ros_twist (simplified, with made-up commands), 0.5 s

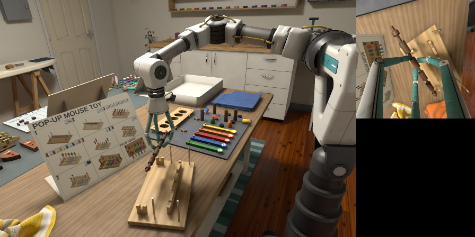R 577 -37 130, 0 1 -100, -52 85 1, 26, tips 0 -23 199, 9 5 199, -22 12 199. Base. Camera 313 690 612, 23 -87 -44, -97 -23 -4

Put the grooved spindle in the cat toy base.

twist: {linear: {x: 0.012, y: 0.106, z: -0.103}, angular: {x: 0.01, y: 0.00, z: 0.09}}
gripper: {position: 0.011}
thumb: {thumb_x: 0.000, thumb_y: 0.002, thumb_z: -0.001}
index: {index_x: -0.001, index_y: -0.002, index_z: 0.001}
middle: {middle_x: 0.002, middle_y: -0.001, middle_z: 0.000}
cmd_vel: {linear: {x: 0.000, y: 0.000}, angular: {z: 0.000}}
